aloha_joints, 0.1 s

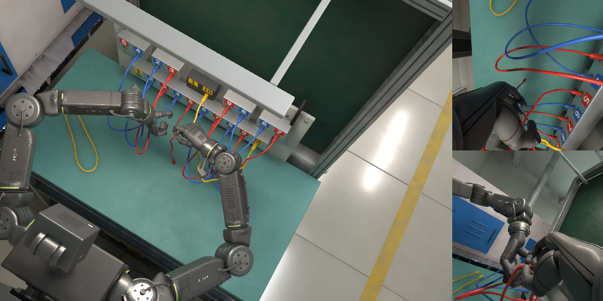R joints 69 38 -54 88 129 -49 -39, 554 -27 306, -4 73 -69, 29 67 69, 0, tips 14 31 91, 16 45 91, 5 38 53, -8 36 47, -18 35 43. L joints 112 29 -106 89 -69 54 25, 604 20 263, 69 -60 -41, 48 -5 88, 14, tips 14 -21 90, 14 -58 91, 5 -37 63, -8 -33 56, -18 -33 50. Torso joints 660. Base. Camera 16 -312 1710, 38 8 -92, 49 -86 13
[1.956, 0.513, -1.854, 1.554, -1.197, 0.950, 0.428, 0.17, 0.014, -0.021, 0.090, 0.014, -0.058, 0.091, 0.005, -0.037, 0.063, -0.008, -0.033, 0.056, -0.018, -0.033, 0.050, 1.202, 0.665, -0.939, 1.538, 2.260, -0.856, -0.684, 0.00, 0.014, 0.031, 0.091, 0.016, 0.045, 0.091, 0.005, 0.038, 0.053, -0.008, 0.036, 0.047, -0.018, 0.035, 0.043, 0.660, 0.000, 0.000, 0.000]

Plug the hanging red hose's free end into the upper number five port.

[1.947, 0.689, -1.852, 1.829, -1.191, 0.765, 0.724, 0.18, 0.014, -0.020, 0.090, 0.014, -0.058, 0.091, 0.005, -0.037, 0.063, -0.008, -0.033, 0.056, -0.018, -0.033, 0.050, 1.213, 0.663, -0.953, 1.538, 2.264, -0.852, -0.622, 0.00, 0.017, 0.048, 0.080, 0.019, 0.031, 0.082, 0.005, 0.038, 0.053, -0.009, 0.036, 0.046, -0.018, 0.035, 0.043, 0.660, 0.000, 0.000, 0.000]
